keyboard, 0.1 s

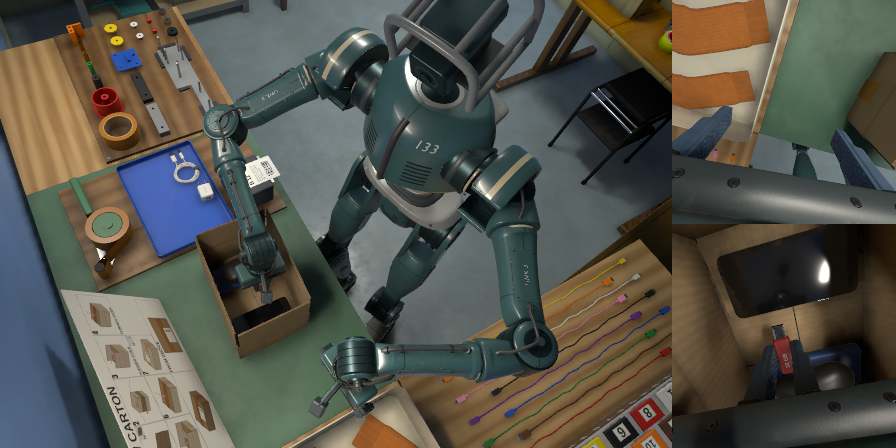R -61 1201 485, -1 100 1, -89 0 -45, 17. L 123 1021 206, 1 100 1, -57 0 82, 110. Base. Camera 1268, 9 87 49, 99 -11 0

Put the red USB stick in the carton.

R> d1 f12 w1 x9
